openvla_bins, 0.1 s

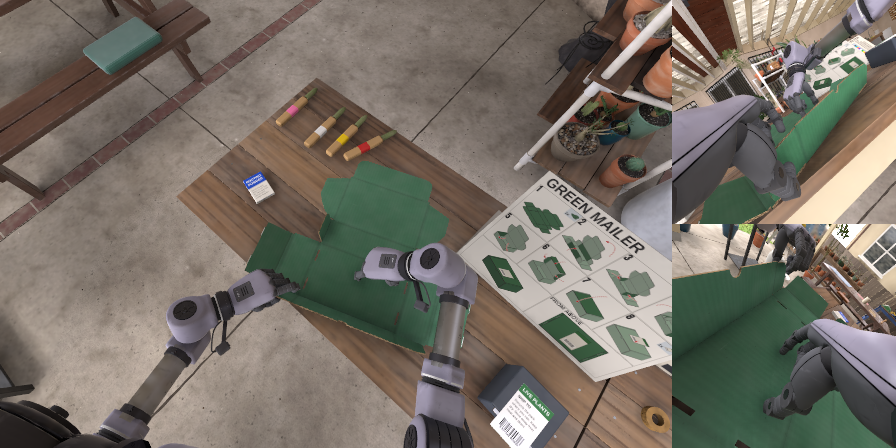R 101 141 797, 0 37 93, -97 -24 9, 47, tips 14 4 124, 24 88 125, 5 44 74, -11 40 67, -27 38 59. L -118 168 754, 55 11 83, -70 60 38, 28, tips 16 -17 108, 24 -76 109, 5 -44 75, -11 -40 67, -27 -38 59. Base. Camera 811, 0 -36 -93

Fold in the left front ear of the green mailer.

128 128 128 128 128 128 134 128 128 128 128 129 128 128 128 128 128 128 128 128 128 128 132 120 129 130 130 140 75 128 128 128 128 128 128 128 128 128 128 128 128 128 128 128 128 128 128
